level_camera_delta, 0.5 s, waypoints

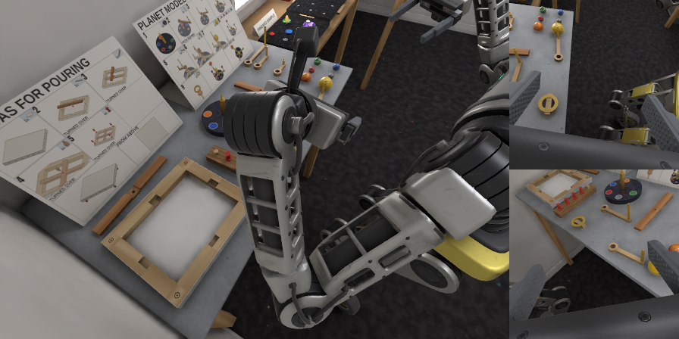R 405 341 672, -82 46 -34, -38 1 93, 110. L 108 288 311, 51 53 68, 79 4 -62, 110. Base. Camera 604, -2 84 54, 100 2 0

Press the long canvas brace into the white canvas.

R500500500500500500500 L500500500500500500500 B623500501
